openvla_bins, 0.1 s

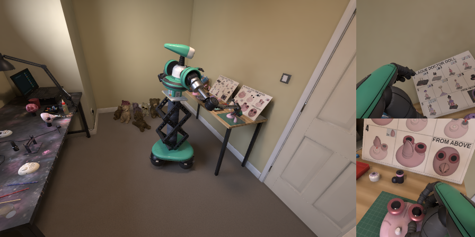R 621 -41 1642, -24 50 83, 93 -12 34, 24, tips 17 19 107, 16 73 108, 6 44 70, -10 41 61, -22 40 56. L 298 -593 1988, 62 64 45, -69 72 -7, 96, tips 15 12 123, 21 -106 124, 4 -106 125, -13 -107 122, -28 -104 102. Base. Camera 782, 6 -86 -50

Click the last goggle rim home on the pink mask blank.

128 124 125 128 128 128 64 128 128 128 128 128 128 128 128 128 128 128 129 128 128 128 128 128 128 128 128 128 255 128 128 128 128 128 128 128 128 128 128 128 128 128 128 128 128 128 128
